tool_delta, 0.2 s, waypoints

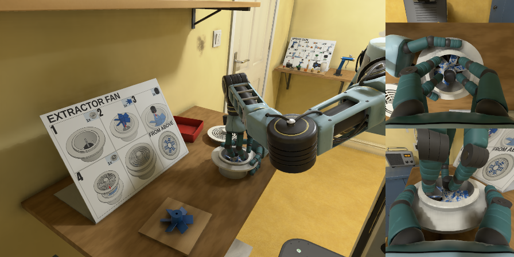R 164 477 734, -80 11 -58, -59 -1 81, 112, tips 20 -68 130, 19 71 129, -19 70 130, -19 -70 129. L 167 439 714, 16 98 -10, -55 0 -84, 30, tips 18 24 131, 19 -23 131, -19 -21 130, -19 21 130. Base. Camera 520, 1 45 89, 100 -2 0

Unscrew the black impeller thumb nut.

R495501501500498501500t498500500m500501500r500500500 L491515498477500617503t500501500i500499500m500495501r500503500 B500500500
